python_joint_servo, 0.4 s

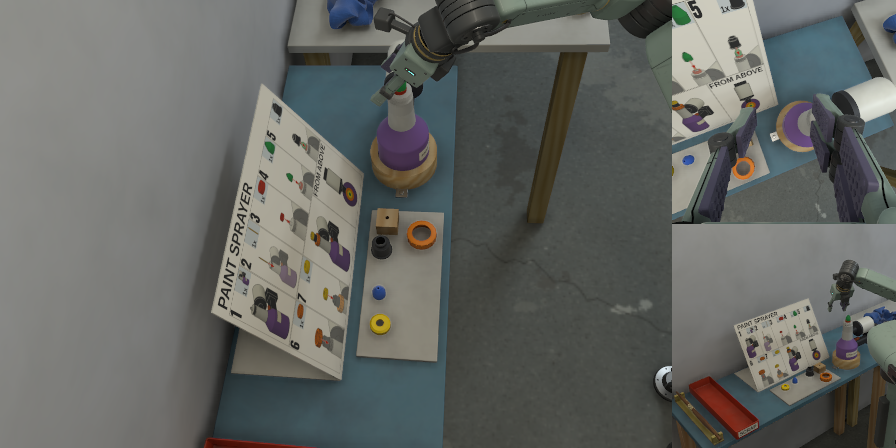R joints 47 110 -64 99 -94 95 51, 794 48 312, 54 -3 -84, 5 -100 7, 51. Torso joints 560. Base. Camera 380 692 1143, 36 -39 -85, -85 -52 -12
arm.servo_j([0.819, 1.926, -1.116, 1.728, -1.633, 1.652, 0.889])
arm.gripper.move(0.051)
torso.move(0.560)
base.move(0.000, 0.000, 0.000)

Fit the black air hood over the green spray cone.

arm.servo_j([0.660, 1.984, -1.303, 1.903, -1.815, 1.709, 1.452])
